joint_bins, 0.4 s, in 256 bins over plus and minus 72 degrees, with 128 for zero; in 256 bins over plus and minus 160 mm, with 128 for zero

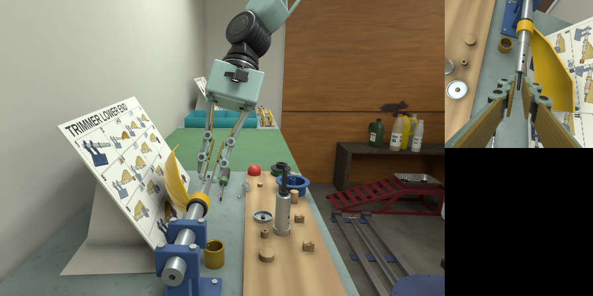R joints -12 46 96 58 29 -130, 912 337 127, 24 47 -85, 97 -1 26, 14. Torso joints 147. Base. Camera 833 904 347, 9 -96 -28, -100 -9 -1

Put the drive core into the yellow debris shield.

130 128 129 128 129 125 20 128 128 128 128
